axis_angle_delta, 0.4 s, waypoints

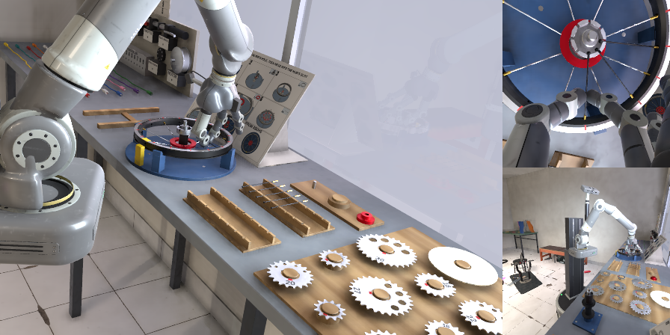R 401 440 83, -6 27 -96, 66 73 17, 0, tips 0 -12 176, 30 106 171, 0 9 179, -30 105 171. Base. Camera 232 -864 552, 21 90 -38, 98 -16 15

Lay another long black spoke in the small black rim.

position: -0.1 0.1 -0.2; rotation: -0.58 -0.81 0.02 2.4; thumb: 0.0 0.4 -0.2; index: 0.0 0.0 0.0; middle: 0.0 -0.7 -0.3; ring: 0.0 0.1 0.0
base: 0.0 0.0 0.0
